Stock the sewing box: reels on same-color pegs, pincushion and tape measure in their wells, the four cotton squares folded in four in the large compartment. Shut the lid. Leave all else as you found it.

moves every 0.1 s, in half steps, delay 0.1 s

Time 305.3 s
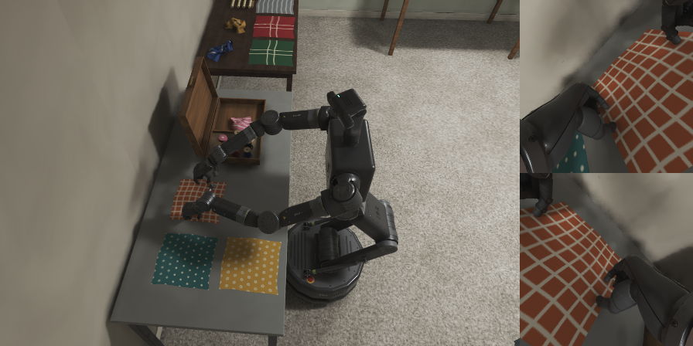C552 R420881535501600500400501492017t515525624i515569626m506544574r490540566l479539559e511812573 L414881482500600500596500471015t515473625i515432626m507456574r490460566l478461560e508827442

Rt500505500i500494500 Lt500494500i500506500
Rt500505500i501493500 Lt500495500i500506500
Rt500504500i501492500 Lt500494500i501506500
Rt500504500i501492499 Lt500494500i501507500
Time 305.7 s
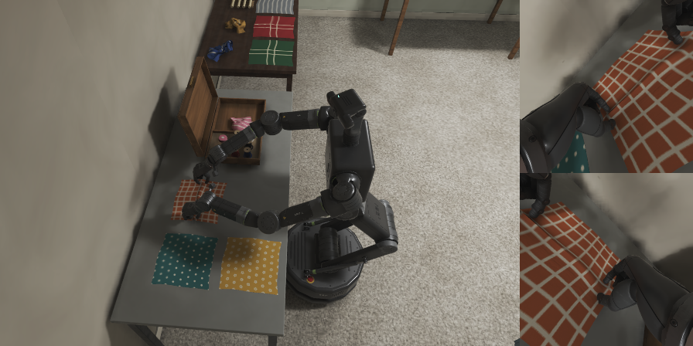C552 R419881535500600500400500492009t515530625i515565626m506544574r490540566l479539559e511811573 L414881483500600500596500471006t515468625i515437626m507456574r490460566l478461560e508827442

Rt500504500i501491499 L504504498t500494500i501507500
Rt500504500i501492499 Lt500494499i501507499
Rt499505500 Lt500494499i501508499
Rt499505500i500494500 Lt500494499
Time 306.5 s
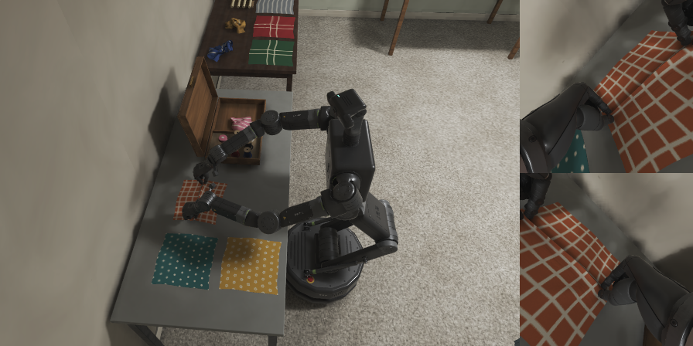C552 R420881535501600500400501492000t515537626i517552626m506544574r490540566l479539559e511811573 L414881483500600500596500471000t515459626i516444627m506456574r490460566l478461560e508827442

Rt502525489i504476489m500500497r500500497l501500497 Lt501487495i502516495m500500499r500500499l501500499
Rt504532485i506470484 Lt503477490i505526489m500500497r500500497l501500497
Rt503532485m500500497r500500497l501501497 Lt504469485i507532484
Rm500500497r500500497l501500498 Lm500500497r500500497l501500497
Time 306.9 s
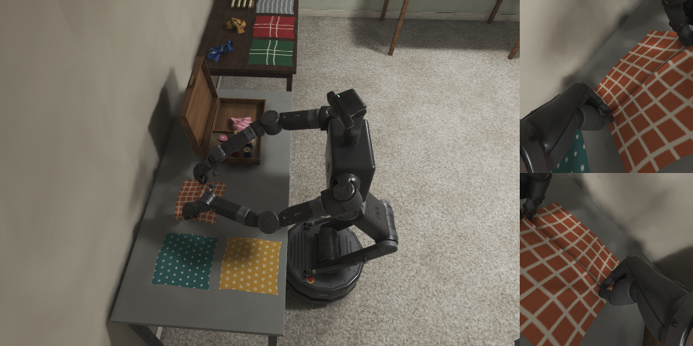C552 R420881535501600500400501492000t515538625i517550625m506544571r490540563l479539556e511812573 L414881483501600500596499471000t515459625i516446626m507456571r490460563l479461557e507827442

Rm500500497l500500498 Li506531484m500500497r500500497l501500497
Rm500500497r500500497l500500498 Lm500500497
Rm500500497l500500498 Lm500500497r500500497l500500498
Rm500500497r500500497l500501498 Lm500500497l500500498
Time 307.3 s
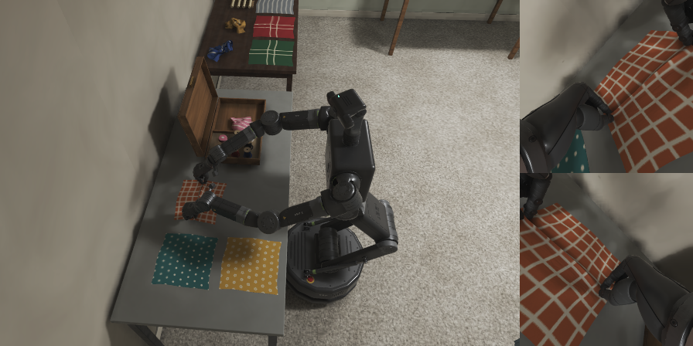C552 R420881535501600500400501492000t514538625i517550625m506544567r491540560l479540554e511811573 L414881482500600500596499471000t515459625i517446626m507456568r490460560l479461554e507827442

Rm500500497l500501498 Lm500500497r500499497l500500498
R504504502m500500497r499501498 Lm500500497l500499498
R504502502m500501498l500501499 L504502498m500500497
R504500502l500501499 L504500498m500499498r499499499
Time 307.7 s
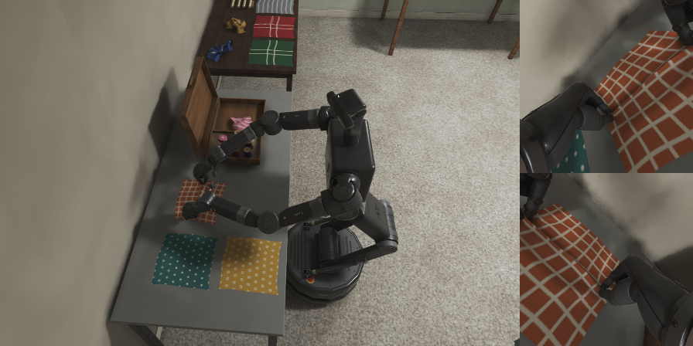C552 R420881535501600500400501492000t514538625i517550625m506544563r490541557l478541552e511811573 L414881482501600500596499471000t515459625i517446626m507456564r491459557l479460552e507827442

R504496502m500501499r500501499 L504494498r499499499l500499499
R504490502 L504488500
R502484502r500501499 L502482500r500499499l500499499
R502480502r500501499 L502478498
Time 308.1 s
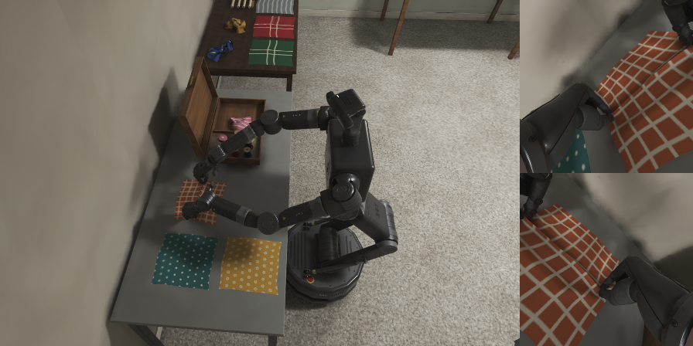C552 R420880535501600500400501492000t514538625i517550625m506545563r490542556l478542551e511811574 L414880483501600499596499471000t515459625i517447626m507455563r490458556l478459551e507827441

R504480502 L502480498r500499499
R504482502 L502484500
R502486502r500501500 L502488500
Lr500499500
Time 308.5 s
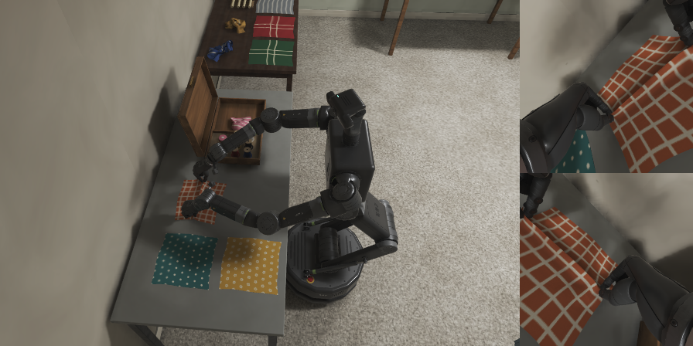C552 R420877535501600500400501492000t514538625i517550625m506545563r490543556l478542551e511809575 L414877483501600499596499471000t515459625i517447626m507455563r490457556l478458551e507826440

hold
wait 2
L504496500
L504496498
hold
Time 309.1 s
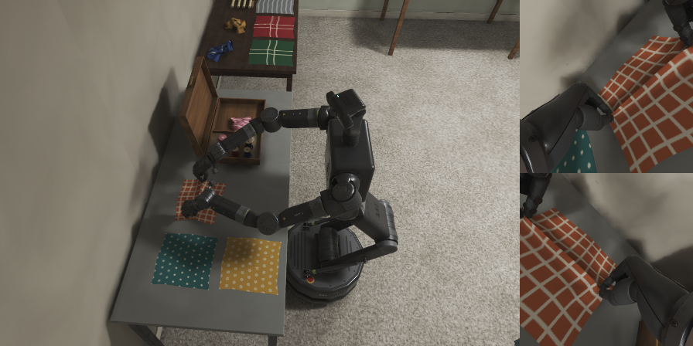C552 R420877535501600500400501492000t514538625i517550625m506545563r490543556l478542551e511809575 L414877482501600499596499471000t515459625i517447626m507455563r490457556l478458551e507826440

hold
hold
R504492502 L504494500
R504486502500500502500 L504488500
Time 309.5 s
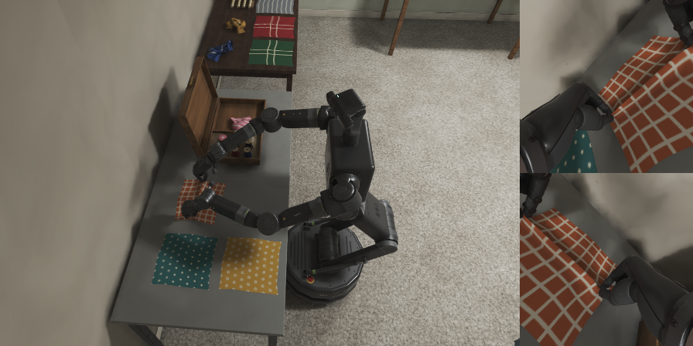C552 R420877535501600500400501492000t514538625i517550625m506545563r490543556l478542551e511809575 L414876482501600499596499471000t515459625i517447626m507455563r490457556l478458551e507826440

R506478501 L506478499502498502500
R508472501 L508470499
R508464501500498502500 L510466499500500502500
R508460499 L510460499500500502500
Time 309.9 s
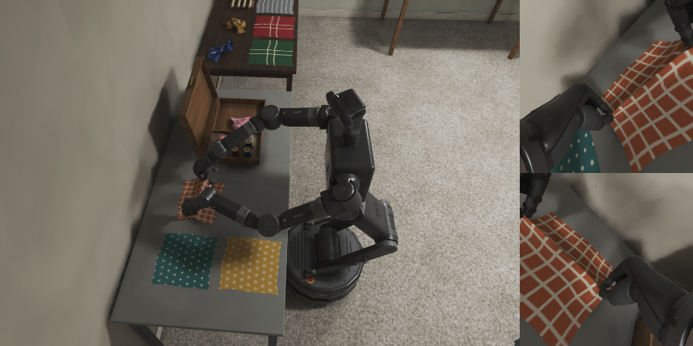C552 R421872535500600500400500491000t514538625i517550625m506545563r490543556l478542551e511806579 L415872482500600500596500472000t515459625i517447626m507455563r490457556l478458551e507826437

R510460501 L510458499500500502500
R510458501500500502500 L510458499500500502500
R508458501e501474512 L510458499500500502500
R508460499500498502500 L510458499
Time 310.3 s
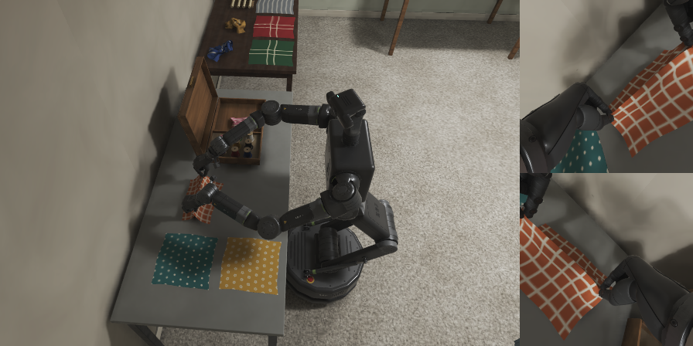C552 R422864535498600500400498491000t514538625i517550625m506545563r490543556l478542551e511802582 L417863482498600500596502472000t515459625i517447626m507455563r490457556l478458551e508825434

R510458501500498502500 L510458501502500502500
R512460501 L512460499
R514460501500500502500 L516460498500500502500
R518462498500500504500 L520460498500500502500
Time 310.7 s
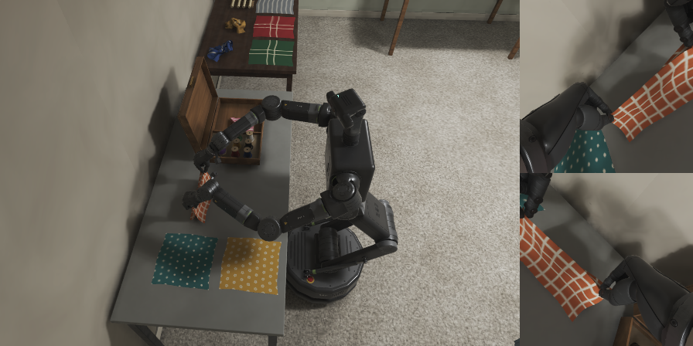C552 R424856535497600500401497490000t514538625i517550625m506545563r490543556l478542551e512797586 L419855482497600501596503472000t515459625i517447626m507455563r490457556l478458551e508823431

R524464500 L524464500500500504500
R526466500498500504500 L528468497
R530470499 L534474499500500504500
R534474499500500502500e510482525 L536476497e509502471
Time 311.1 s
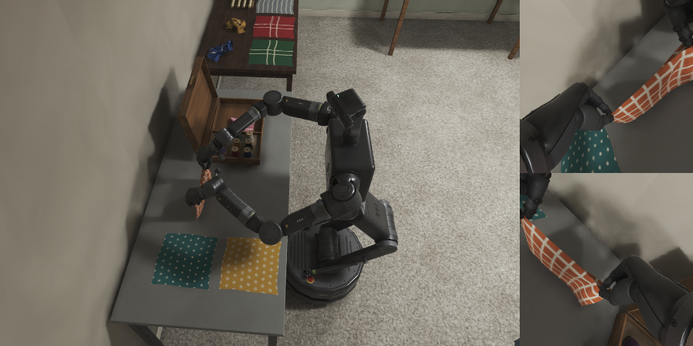C552 R429849534494600499401494490000t514538625i517550625m506545563r490543556l478542551e514794591 L424849482494600502596506472000t515459625i517447626m507455563r490457556l478458551e509824426

R536476499500498504500e510480525 L536478499502500504500
R536480499 L536478497
R536482499498500504500 L538482498502500504500
R538486496498500504500 L540486498500500504500
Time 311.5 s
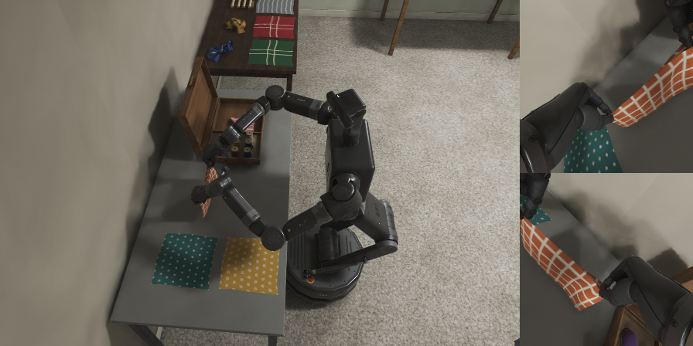C552 R435845534491600499401491489000t514538625i517550625m506545563r490543556l478542551e517791596 L431845481492600503596509473000t515459625i517447626m507455563r490457556l478458551e512825420

R540492498500500504500 L540494498500500504500
R540498498500500504500 L540498496500500504500
R540504498499500506500 L542502496502500504500
R540508498499500506500 L540504496502500504500
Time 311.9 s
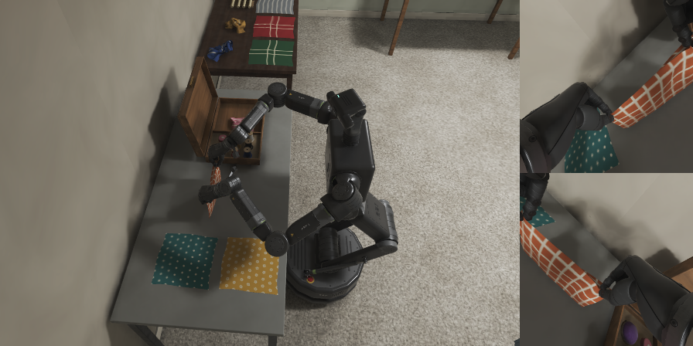C552 R443845533487599499401487489000t514538625i517550625m506545563r490543556l478542551e519791601 L439845480488599504595512473000t515459625i517447626m507455563r490457556l478458551e515828415

R538512498499500506500 L538510498501500506500
R534516499501500506500 L536514499501500506500
R530520499501500506500e507510511 L530520499503500508500
R526524500499500508500e507512509 L526524498503500508500
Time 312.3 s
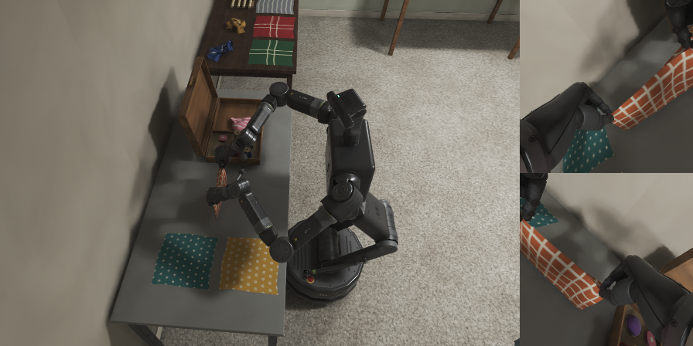C552 R450848533483599498402483490000t514538625i517550625m506545563r490543556l478542551e521794605 L446848480484599505595517473000t515459625i517447626m507455563r490457556l478458551e520832411

R526526500499500508500 L526528498503500508500
R526526500499500508500 L526524498503500508500
R526528498499500508500 L528526499503500508500
R526526498499500508500 L526526498501500508500
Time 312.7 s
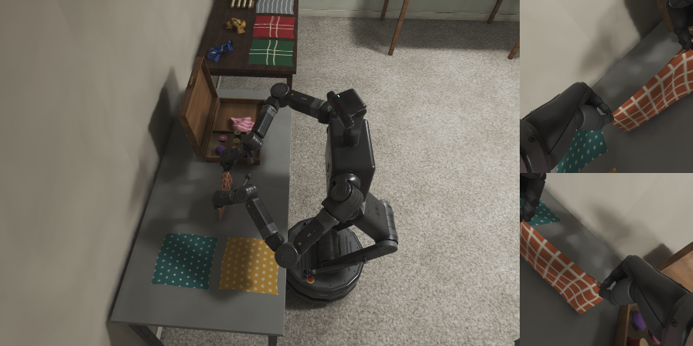C552 R454854532477597497403477490000t514538625i517550625m506545563r490543556l478542551e523798607 L450854480478597507594523474000t515459625i517447626m507455563r490457556l478458551e526837407

R526526500499500508500 L526526498501500508500
R526526500501500508500 L526526500503500508500
R526526500501500508500 L526526500503502508500
R526524500499500508500 L526526498503500508500
